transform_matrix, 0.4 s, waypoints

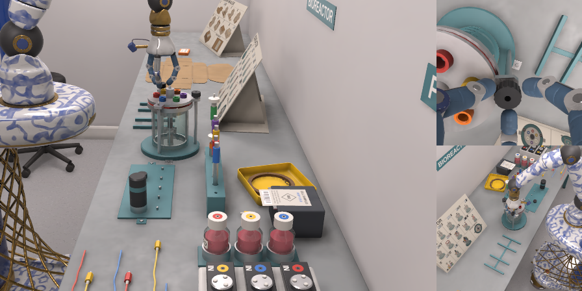R 401 209 199, 0 -1 -100, 6 100 -1, 31, tips 0 -24 146, 20 12 147, -21 12 147. Base. Camera 705 -1297 668, -7 91 -41, 100 9 3
matrix: -0.998 0.059 0.001 0.401 0.059 0.998 -0.006 0.209 -0.001 -0.006 -1.000 0.199; gripper: 0.031; thumb: 0.000 -0.024 0.146; index: 0.020 0.012 0.147; middle: -0.021 0.012 0.147
base: 0.000 0.000 0.000

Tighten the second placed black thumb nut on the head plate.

matrix: -0.616 -0.788 0.002 0.402 -0.788 0.616 -0.010 0.209 0.007 -0.007 -1.000 0.199; thumb: 0.000 -0.023 0.146; index: 0.021 0.012 0.147
